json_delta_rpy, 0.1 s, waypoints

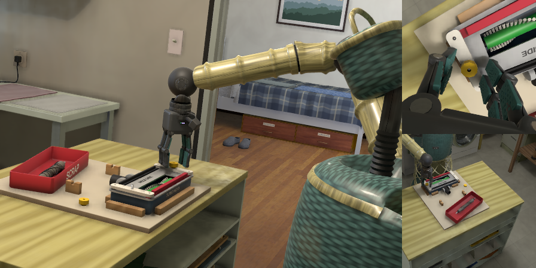R 774 -111 96, 0 0 -100, 28 96 0, 51. Camera -547 1063 575, 70 -68 -22, -67 -73 11

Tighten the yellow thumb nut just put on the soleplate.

{"arm": {"position": {"x": 0.0, "y": 0.4, "z": -0.7}, "rotation": {"roll": 0.0, "pitch": 0.0, "yaw": 39.1}}}
